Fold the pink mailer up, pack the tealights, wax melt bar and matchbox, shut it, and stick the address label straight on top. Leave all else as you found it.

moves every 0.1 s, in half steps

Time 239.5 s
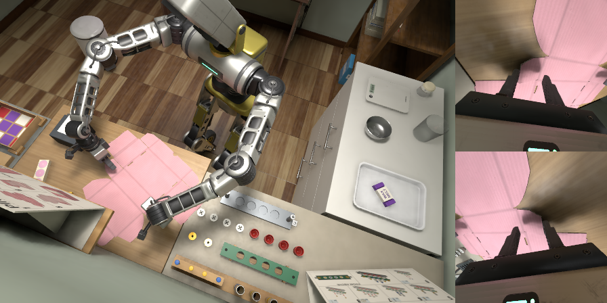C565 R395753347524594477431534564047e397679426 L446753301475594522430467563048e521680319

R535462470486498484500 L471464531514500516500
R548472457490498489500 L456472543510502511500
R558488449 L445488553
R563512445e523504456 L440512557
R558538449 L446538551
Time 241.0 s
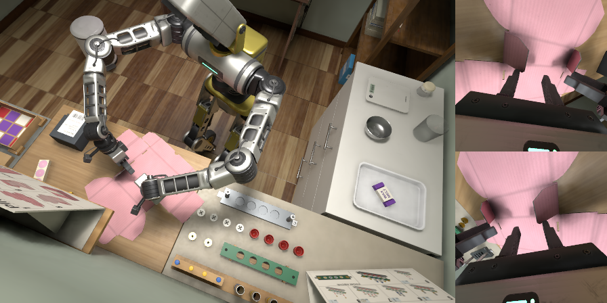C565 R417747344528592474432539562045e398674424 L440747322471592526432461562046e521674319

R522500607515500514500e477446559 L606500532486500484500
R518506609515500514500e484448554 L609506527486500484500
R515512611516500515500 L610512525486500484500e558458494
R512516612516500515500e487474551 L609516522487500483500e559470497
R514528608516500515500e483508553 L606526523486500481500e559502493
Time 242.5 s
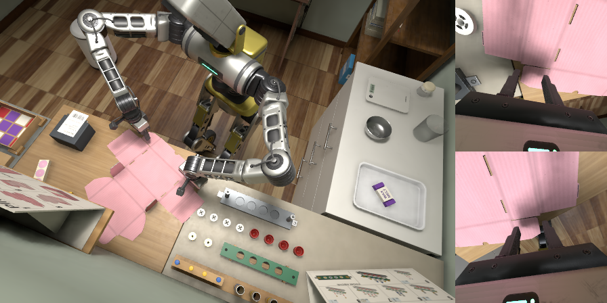C565 R425757385509599492427512567045e392666445 L481757333491599508427488567046e547666314

R518540516e494540501 L517540514e509534496
R507524504 L506526506e501522498
R510510492 L492512509
R514504485 L483504515
R515504484 L482504517
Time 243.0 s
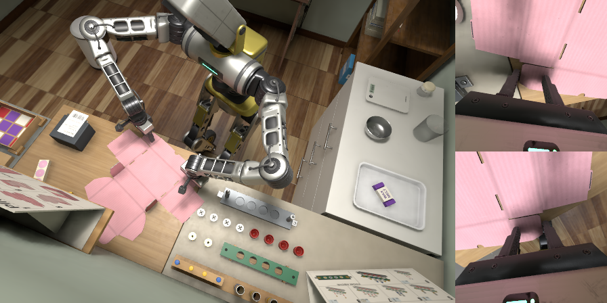C565 R428761384508599492427511568047e391671443 L481761336492599508427489567047e546671314

R513504487 L485502512
R509498487494498494500 L486498508504500505500
R505490484490498489500 L483490504508500510500
R503482481485500483500 L482482503515502517500
R503474481478500479500 L482474503521502523500
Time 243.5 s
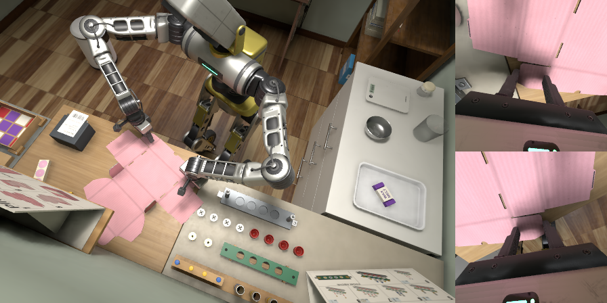C565 R427759383514598488428518567048e391672445 L479759335487598513428482567049e548672314

R506468480475498477500 L481466504522500526500
R510464478476498475500 L477462507522500526500
R517460470481500478500 L470462514519500522500
R524462463485500483500 L462464523515500517500
R534472458 L455474533510502511500
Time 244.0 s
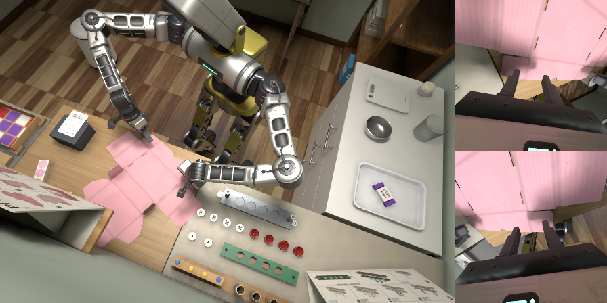C565 R430750377529592474432539563045e389673454 L473750337471592526432461562046e556673314

R541480458495500497500e505488456 L454480539e461488499
R546494458e508490446 L454494542
R542510460e512500441 L456508539
R539522465 L463522536
R534528469 L469528530
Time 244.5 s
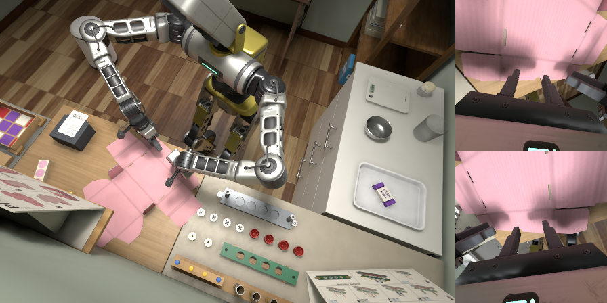C565 R441751367529591472433540562045e392672441 L462751348470591528433459562046e543672314

R523532479499500497500 L477534521502498501500
R514530485498500496500 L484532514503498502500
R507520493 L493520507
R501504498499500502500 L497500498497500501500
R497478501499502513500 L493466481484498499500
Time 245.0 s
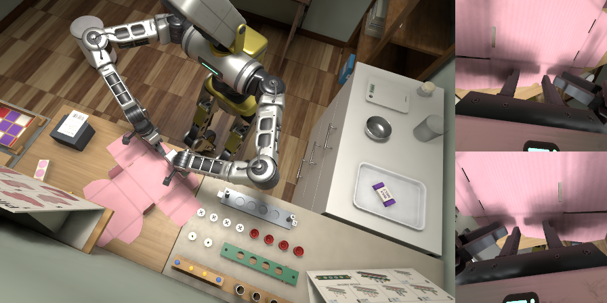C565 R444756364530591472433541562045e393676435 L459755349469591527433459562046e538676314

R496454502497504527500 L484438461472496496500
R494444501497506534500e517430477 L476444437464496494500
R493446503497506534500e519434477 L473470419463496495500
R485452509497506534500 L473496409463494495500
R477460518497506534500 L476512407463494495500
